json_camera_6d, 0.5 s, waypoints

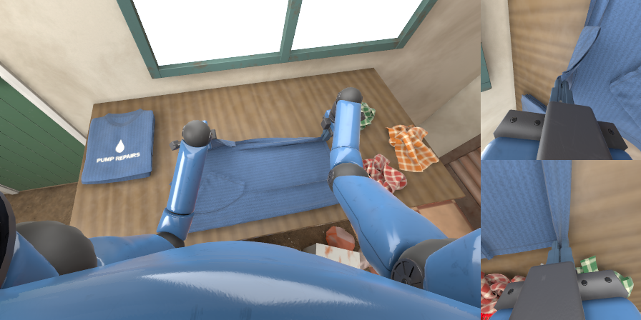R 368 -101 909, 0 48 88, -18 -86 47, 6. L -133 -84 791, -7 -6 100, 17 98 7, 2. Base. Camera 1599, 0 -47 -88
{"right": {"position": [0.368, -0.101, 0.909], "rotation": [-0.983, 0.160, -0.086, -0.181, -0.865, 0.468], "gripper": 0.006}, "left": {"position": [-0.133, -0.084, 0.791], "rotation": [0.984, -0.170, 0.061, 0.165, 0.983, 0.074], "gripper": 0.002}, "base": [0.000, 0.000, 0.000]}

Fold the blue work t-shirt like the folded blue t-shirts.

{"right": {"position": [0.368, -0.102, 0.908], "rotation": [-0.983, 0.160, -0.084, -0.181, -0.866, 0.466], "gripper": 0.007}, "left": {"position": [-0.133, -0.084, 0.791], "rotation": [0.984, -0.170, 0.060, 0.165, 0.983, 0.076], "gripper": 0.000}, "base": [0.000, 0.000, 0.000]}
